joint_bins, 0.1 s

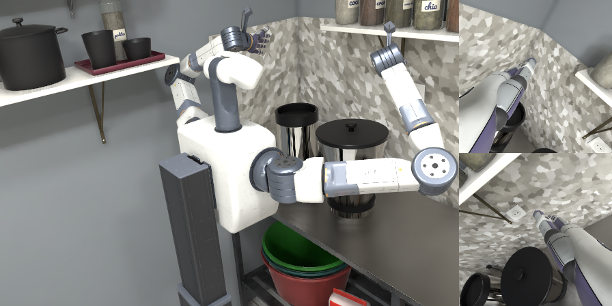R joints 94 51 -48 110 -99 79 -65, 544 -129 625, 24 87 -42, 88 -38 -29, 30, tips 58 103 74, 27 143 97, 5 153 102, -18 144 97, -39 121 88. L joints 138 64 -81 125 67 -97 139, 475 268 701, 83 -38 -40, -43 -90 -3, 27, tips 56 -104 74, 27 -141 100, 4 -151 105, -17 -145 97, -40 -121 88. Torso joints 832. Base. Camera -557 -977 1014, 48 78 -41, 82 -56 -11

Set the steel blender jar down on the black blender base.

119 131 127 134 123 119 130 78 128 128 128 128 128 128 128 128 128 128 129 128 128 128 128 120 132 127 139 121 132 138 73 128 128 128 128 128 128 128 128 128 128 128 128 128 128 128 128 128 128 128
